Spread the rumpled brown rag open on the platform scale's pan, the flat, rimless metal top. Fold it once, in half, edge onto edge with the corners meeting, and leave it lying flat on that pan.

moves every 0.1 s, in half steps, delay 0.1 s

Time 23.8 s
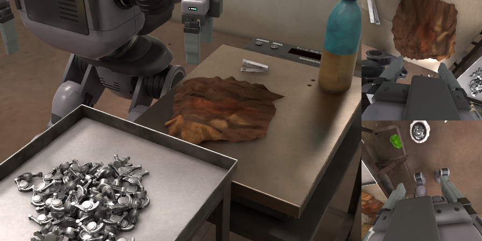C536 R399617489500600500417500555094e354574544 L510625486500600500468500405094e553583542

L532584477500490500500
L529584480500492498500e504512497
L520578486498494498500e504512497
L511568492e503510495
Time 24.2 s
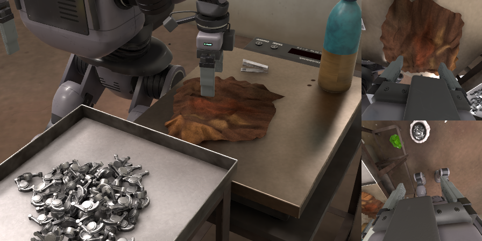C536 R399618489500600500417500555094e354575544 L516645482500600500476500403094e554586543

L506558497
L502552500500500500500
L500542500
L500534500
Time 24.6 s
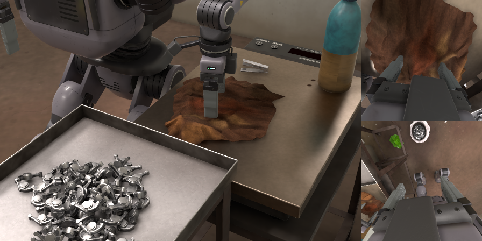C536 R399617489500600500417500555094e354574544 L517657481500600500476500403094e554587542

L500518500
hold
L500504500
hold
L500504500500500500490
L500504500500500500490
L502504500500500500490
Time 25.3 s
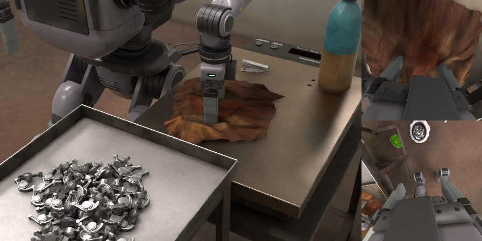C536 R399618489500600500417500555094e354574544 L517659481500600500476500403094e554587541

hold
L504504499
L504504499500500500490
L504504499500500500490
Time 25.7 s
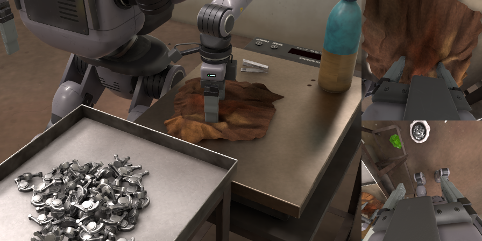C536 R399617489500600500417500555094e354574544 L517659481500600500476500403084e554587541

L504504497500500500490
L504504497
L504504499
L504504499500500500490
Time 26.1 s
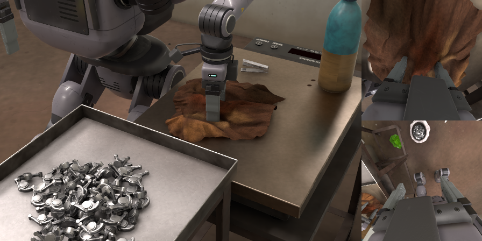C536 R399617489500600500417500555094e354574544 L518659481500600500476500403074e554587541

L504504499500500500490
L504504499500500500490
L504504499500500500490
L504504499500500500490
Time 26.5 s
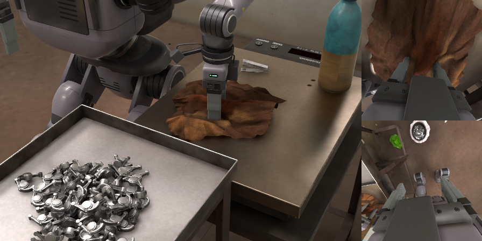C536 R399617489500600500417500555094e354574544 L518659481500600500476500403064e554587541

L504504499
L504504499500500500490
L504504499500500500490
L502504500500500500490
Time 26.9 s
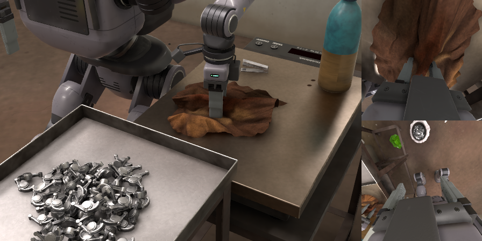C536 R399617489500600500417500555094e354574544 L519659481500600500476500403045e554587542

L502504500500500498490
L500504500500500500490
L500504500500500500490
L500504500500500500490
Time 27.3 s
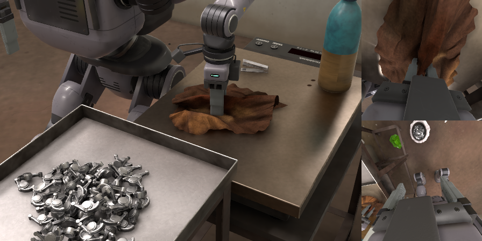C536 R399617489500600500417500555094e354574544 L519659481500600500476500403025e554587542

L500504500500500500490
L500504500500500500492
L500504500500500500492
hold
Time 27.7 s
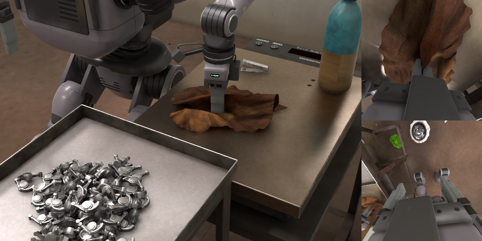C536 R399617489500600500417500555094e354574544 L519659481500600500476500403007e554587542

L500496500
L500484500
L500464500
L500446502e498500513
L502436502502500500500e500500510
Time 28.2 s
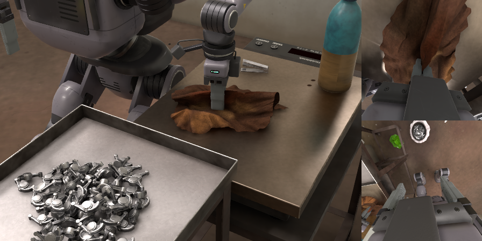C536 R399617489500600500417500555094e354575544 L519653481500600500476500403007e554586543

L503432504504500499500e498496502
L504436511514504497500
L509446523527508493500
L514458530538512488500
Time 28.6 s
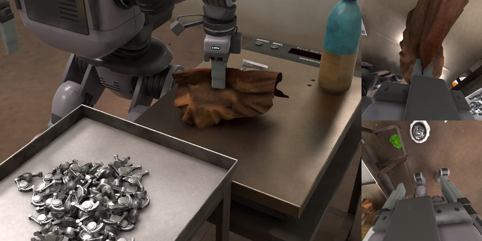C536 R399617489500600500417500555094e354574544 L520641482501600504475504403007e554585543

L517470533540512488500e486464458
L517476535542512488500e477446464
L517478535542512486500e467436466
L516480531540512484500e464440464
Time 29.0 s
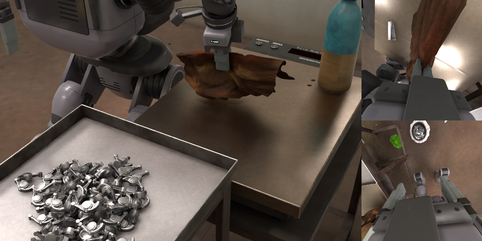C536 R399617489500600500417500555094e354574544 L523633490513593536468538413007e549574533

L516484528534510485500e467450468
L512488518524508489500e475464476
L504494509
hold
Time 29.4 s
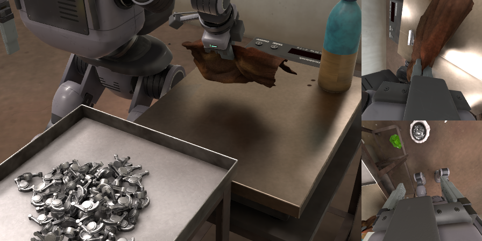C536 R399617489500600500417500555094e354574544 L526630495524581553467559426007e543566528

L500500500500500500500
hold
hold
L500516500509502496500e489492476
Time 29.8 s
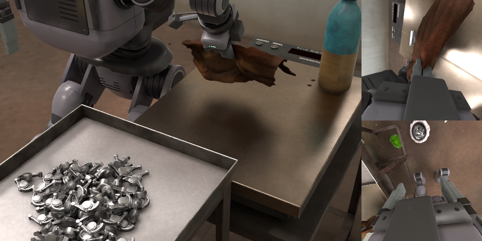C536 R399617489500600500417500555094e354574544 L526629495524581553467559426007e543566528

L500534500519504492500e475484448
L499548496528504486500e466488419
L496554493529504484500e460498402
L493556485524504487500e459508404
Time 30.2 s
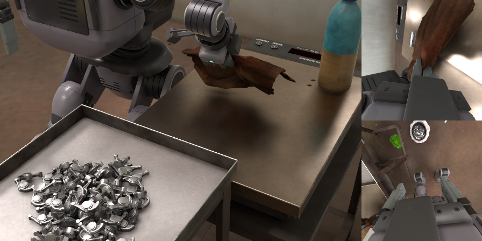C536 R399617489500600500417500555094e354574544 L526636495530572563469569435007e539564518

L489554478519504492500e458514412
L486548472511502496500e472526428
L484542471507500496500e478530441
L487536474e477522454
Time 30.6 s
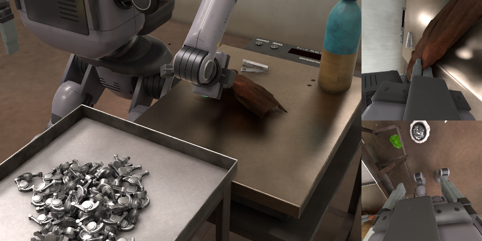C536 R399617489500600500417500555094e354574544 L524648489536559572473581447007e530569496

L490528480502500500500e481518467
L494516489
hold
hold
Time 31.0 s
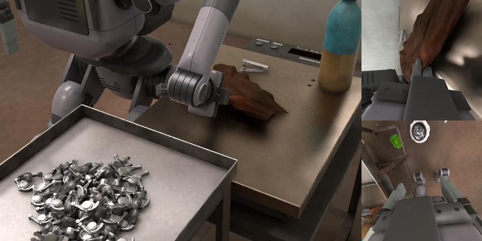C536 R399618489500600500417500555094e354575544 L522653486537557573474582449007e527572492

hold
L502500500500500500517
hold
hold
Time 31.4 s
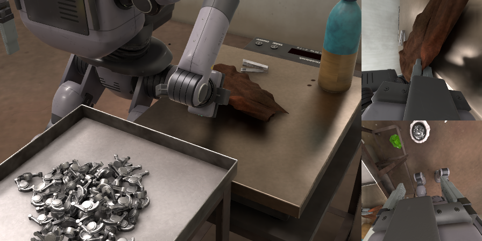C536 R399617489500600500417500555094e354575544 L522653486537558573474582449021e528572492

hold
L498498498
L493494487498500500500
L486488472494500501500
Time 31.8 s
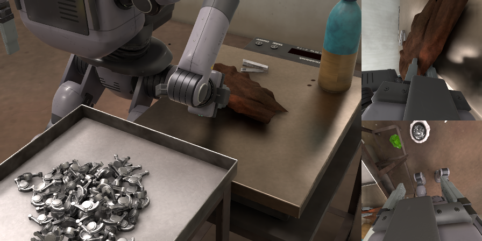C536 R399617489500600500417500555094e354575544 L521653485536558573474581448024e527572491

L479480457491500504500
L474472448485500507500
L477458454474500513500
L483446465463500519500
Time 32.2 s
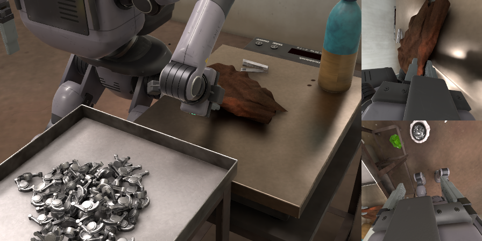C536 R399618489500600500417500555094e354575544 L517648476534566567471576441024e526571491

L490438482456500523500
L497440496456500523540
L502444508453500521540
L503450516453500521540
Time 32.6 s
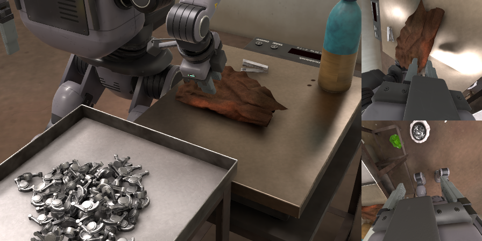C536 R399618489500600500417500555094e354575544 L515634473520590538460543419038e535561514

L503454524454500523532
L504460530456500523500
L503468528461500520500e539542615
L502476522472500516500e538556578
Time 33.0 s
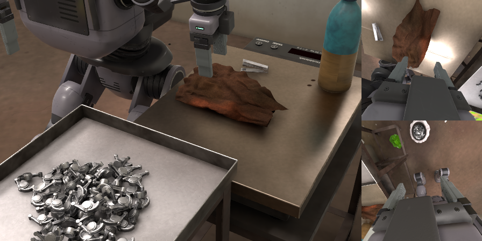C536 R399617489500600500417500555094e354575544 L516625479504600506455507411070e543565541

L502488512485500509500e522536540
Le507512513
hold
hold
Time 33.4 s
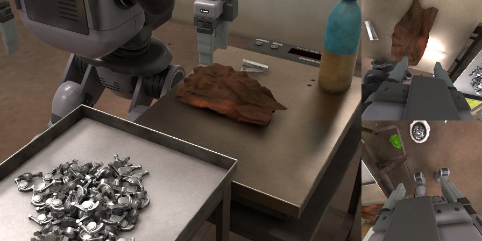C536 R399618489500600500417500555094e354574544 L516623480500600500455500411070e546569547

L512510498502502500460e511518494
L526522495502506498460e523538491
L547542489502510498460e533560490
L560556486502514498500e526552495
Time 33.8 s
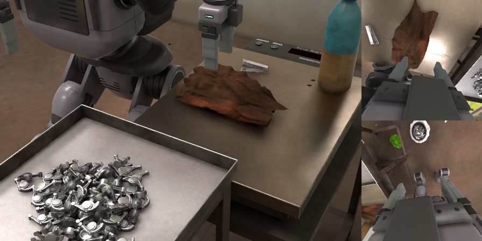C536 R399617489500600500417500555094e354574544 L521628479501600501452501413070e550577545

L569566487504516497500e516536499
L565570487504514497460
L545570491502510498483
L526568495
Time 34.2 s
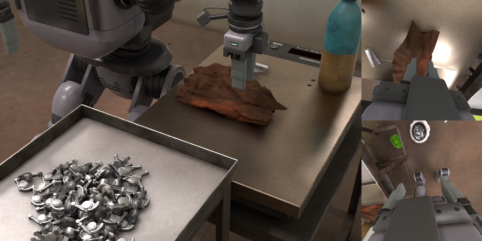C536 R399617489500600500417500555094e354574544 L533641477501600503444503417030e552582545

L510564498500502498500
L504562499
L500552500
L500538502500500500540
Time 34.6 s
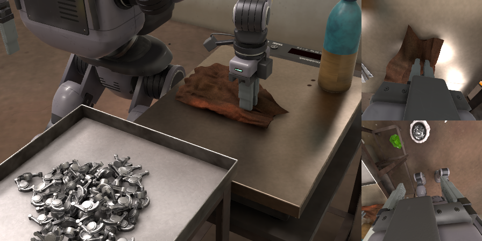C536 R399617489500600500417500555094e354574544 L536656476502600503442504418012e553585543

L500520502500500500540
L503506504500500500540
L509502504500500500540
L515502505500500500540
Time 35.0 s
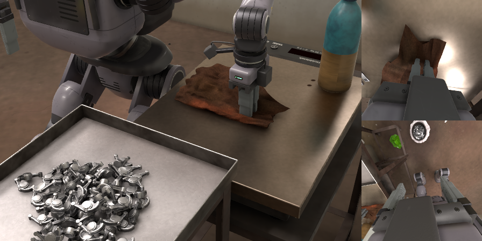C536 R399617489500600500417500555094e354574544 L536658477502600503442504418026e553585542

L517502505500500500540
L519502504500500500540
L519502504502500500514
L519502504
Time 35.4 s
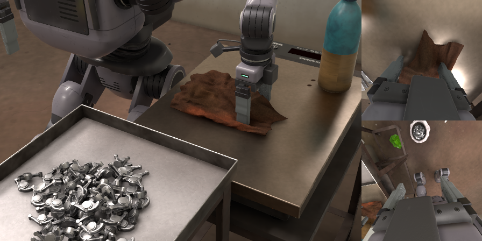C536 R399617489500600500417500555094e354574544 L540658478502600502442503419094e553584545

L513502504
hold
hold
L502486500
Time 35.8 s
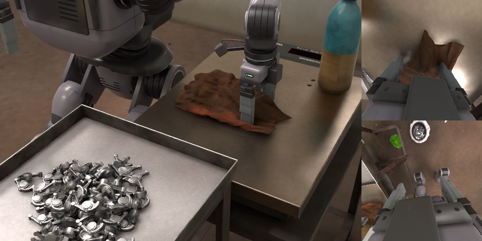C536 R399617489500600500417500555094e354574544 L542658478502600502442503419094e553584545

L500466502500500500460e498498509
L489436504500500502460e496494513
L473422509503500504460e494488513
L441444520505500505500e495488507
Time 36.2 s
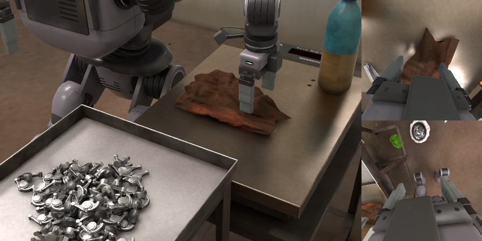C536 R399617489500600500417500555094e354574544 L540648478501600503442503419094e553584547

L410476532506500509460
L395496537508498509460
L393502537508498511460
L401512534506500511460
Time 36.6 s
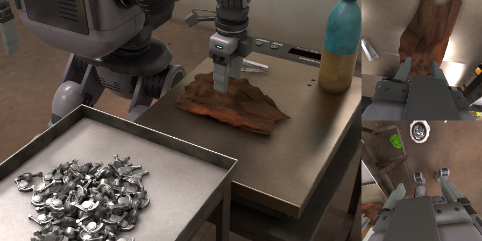C536 R399617489500600500417500555094e354574544 L521643485496600507442504418050e552582548

L414526529506500509478
L444546517
L477560507501500504500e504512479
L496558501e505514485
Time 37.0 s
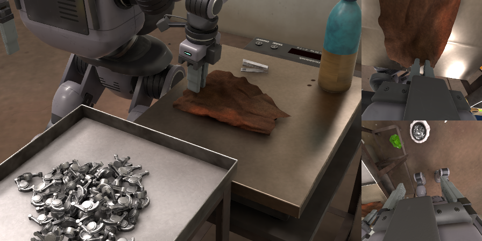C536 R399618489500600500417500555094e354574544 L507650490492599511442504419013e552581543

L500544500500500502540
L500522502500500500540
L503508506500500500540
L509502513500500500540
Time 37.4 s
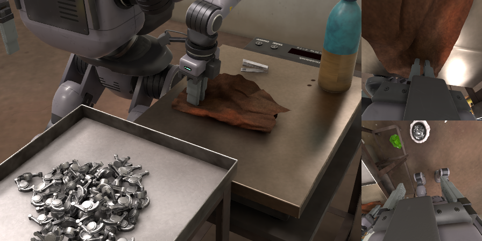C536 R399617489500600500417500555094e354574544 L507658491491599511442503419044e553583541

L514502518500500500540
L517502523502500500540
L517502525502500500540
L517502525502500500529
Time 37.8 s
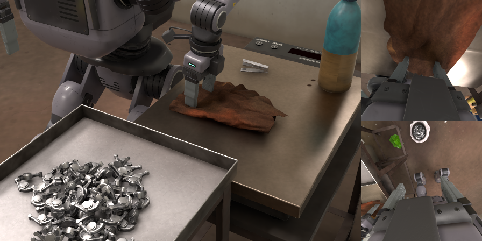C536 R399617489500600500417500555094e354574544 L510658495491599510442503419092e552581548

L517502523
L511502516
hold
hold
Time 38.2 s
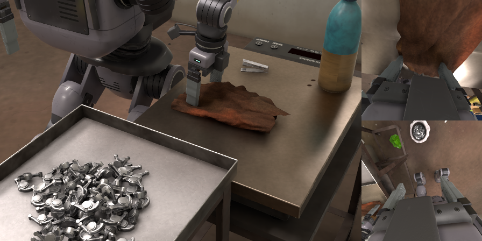C536 R399617489500600500417500555094e354574544 L512658498490599510442503418094e551581552

hold
hold
L500486502
L502470502502500500490e498504513
L506448497500490498490e502520520
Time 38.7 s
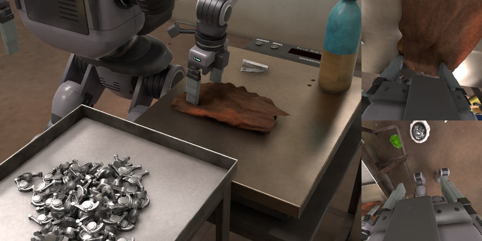C536 R399618489500600500417500555094e354574544 L512655498491599511442503418094e551581554

L511436494500478498490e508536521
L522452488499460496500e513546516
L531476482497446494460e514552508
L535492479499440494460e511540504
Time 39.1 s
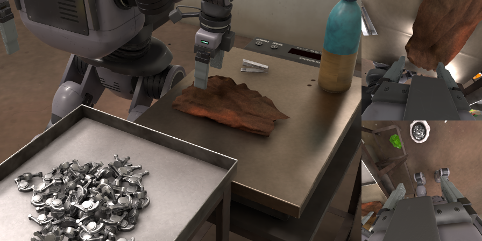C536 R399617489500600500417500555094e354575544 L516645495491599507466503406084e553590557

L535498481499440494460e502514502
L535500481500438492460e500498502
L537500481500438492460e502504498
L535502481501440494500e503506493
